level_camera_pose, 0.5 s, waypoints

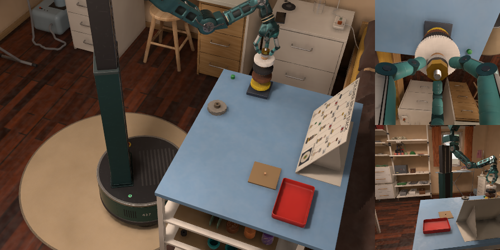R 390 1295 1817, -1 100 0, -72 -1 70, 45, tips 0 -31 152, 26 15 152, -27 15 152. Base. Camera 1545, 1 70 71, 100 -1 0
R597824704499600500428499570045t500500500i500500500m500500500 B500500500

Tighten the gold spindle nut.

R597824704501600500400501509047t500499501i501501500m499501500
